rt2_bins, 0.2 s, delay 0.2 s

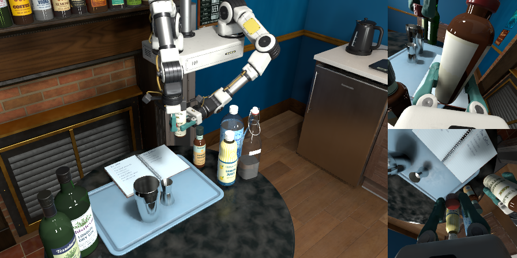R 381 -371 237, 0 1 -100, -88 48 1, 25. L 289 -285 158, 6 -99 -11, -100 -6 0, 43. Camera 1178 -892 840, -66 51 -55, 60 80 1

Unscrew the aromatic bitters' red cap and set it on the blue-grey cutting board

0 136 128 91 129 128 72 255 128 152 129 128 127 116 135
